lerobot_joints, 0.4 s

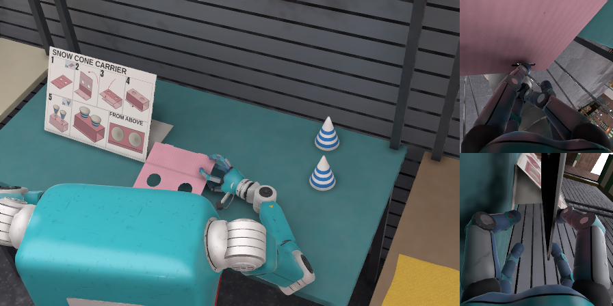R joints 18 22 -24 82 -55 38 114, 516 -91 63, 48 88 6, 43 -29 85, 55, tips 0 -34 123, 35 0 123, 0 35 123, -35 0 123. L joints 41 37 -73 131 -124 65 51, 207 21 13, -16 -53 -83, 77 -60 23, 0, tips 0 -21 112, 19 0 131, 0 -24 130, -18 0 131. Torso joints 442. Base. Camera -785 -452 1536, 67 15 -72, 15 -99 -7
{"right_j1.pos": 18.1, "right_j2.pos": 22.5, "right_j3.pos": -24.4, "right_j4.pos": 81.8, "right_j5.pos": -54.9, "right_j6.pos": 37.7, "right_j7.pos": 113.6, "right_grip.pos": 44, "right_thumb_x.pos": 0.0, "right_thumb_y.pos": -34.2, "right_thumb_z.pos": 122.9, "right_index_x.pos": 34.6, "right_index_y.pos": 0.0, "right_index_z.pos": 122.9, "right_middle_x.pos": 0.0, "right_middle_y.pos": 34.6, "right_middle_z.pos": 122.9, "right_ring_x.pos": -34.5, "right_ring_y.pos": 0.0, "right_ring_z.pos": 122.8, "left_j1.pos": 40.7, "left_j2.pos": 37.1, "left_j3.pos": -72.6, "left_j4.pos": 130.7, "left_j5.pos": -124.1, "left_j6.pos": 65.2, "left_j7.pos": 51.0, "left_grip.pos": 0, "left_thumb_x.pos": 0.0, "left_thumb_y.pos": -20.6, "left_thumb_z.pos": 112.0, "left_index_x.pos": 18.8, "left_index_y.pos": 0.0, "left_index_z.pos": 130.5, "left_middle_x.pos": 0.0, "left_middle_y.pos": -23.6, "left_middle_z.pos": 130.0, "left_ring_x.pos": -18.1, "left_ring_y.pos": 0.0, "left_ring_z.pos": 130.9, "t1.pos": 442.3, "forward.pos": 0.0, "left.pos": 0.0, "turn_left.pos": 0.0}

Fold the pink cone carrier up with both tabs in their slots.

{"right_j1.pos": 17.7, "right_j2.pos": 23.0, "right_j3.pos": -24.4, "right_j4.pos": 84.0, "right_j5.pos": -55.4, "right_j6.pos": 36.4, "right_j7.pos": 113.6, "right_grip.pos": 37, "right_thumb_x.pos": 0.0, "right_thumb_y.pos": -30.2, "right_thumb_z.pos": 122.9, "right_index_x.pos": 29.6, "right_index_y.pos": 0.0, "right_index_z.pos": 122.9, "right_middle_x.pos": 0.0, "right_middle_y.pos": 29.6, "right_middle_z.pos": 122.9, "right_ring_x.pos": -30.5, "right_ring_y.pos": 0.0, "right_ring_z.pos": 122.9, "left_j1.pos": 40.7, "left_j2.pos": 37.0, "left_j3.pos": -72.6, "left_j4.pos": 130.7, "left_j5.pos": -124.1, "left_j6.pos": 65.2, "left_j7.pos": 50.9, "left_grip.pos": 0, "left_thumb_x.pos": 0.0, "left_thumb_y.pos": -22.5, "left_thumb_z.pos": 110.1, "left_index_x.pos": 20.0, "left_index_y.pos": 0.0, "left_index_z.pos": 131.2, "left_middle_x.pos": 0.0, "left_middle_y.pos": -20.2, "left_middle_z.pos": 129.6, "left_ring_x.pos": -18.1, "left_ring_y.pos": 0.0, "left_ring_z.pos": 130.5, "t1.pos": 442.3, "forward.pos": 0.0, "left.pos": 0.0, "turn_left.pos": 0.0}
